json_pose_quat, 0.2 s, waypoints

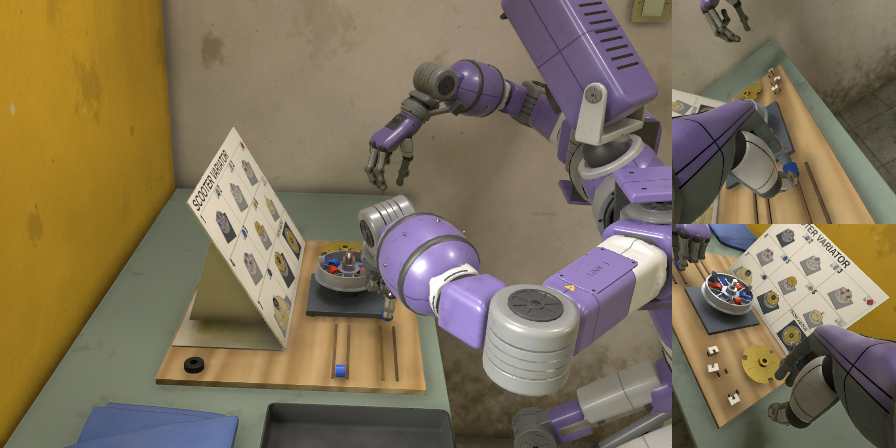R 471 -271 149, 0 0 -100, 82 57 0, 29, tips 15 25 124, 23 69 126, 6 69 125, -10 40 66. L 457 90 61, -1 0 -100, -13 99 0, 2, tips 15 -33 124, 16 -57 126, 7 -43 68, -10 -40 60. Base. Camera 441 1114 657, 9 -91 -40, -99 -11 2
{"right": {"position": [0.471, -0.271, 0.149], "rotation": [0.001, -0.461, -0.887, 0.001], "gripper": 0.029, "thumb": [0.015, 0.025, 0.124], "index": [0.023, 0.069, 0.126], "middle": [0.006, 0.069, 0.125], "ring": [-0.010, 0.040, 0.066]}, "left": {"position": [0.457, 0.090, 0.061], "rotation": [0.003, 0.064, -0.998, 0.000], "gripper": 0.002, "thumb": [0.015, -0.033, 0.124], "index": [0.016, -0.057, 0.126], "middle": [0.007, -0.043, 0.068], "ring": [-0.010, -0.040, 0.060]}, "base": [0.000, 0.000, 0.000]}

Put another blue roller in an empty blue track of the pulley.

{"right": {"ring": [-0.010, 0.041, 0.065]}, "left": {"position": [0.467, 0.066, 0.099], "rotation": [0.015, 0.111, -0.994, 0.006], "gripper": 0.000, "thumb": [0.017, -0.045, 0.121], "index": [0.018, -0.046, 0.122], "middle": [0.007, -0.043, 0.065], "ring": [-0.010, -0.041, 0.057]}}
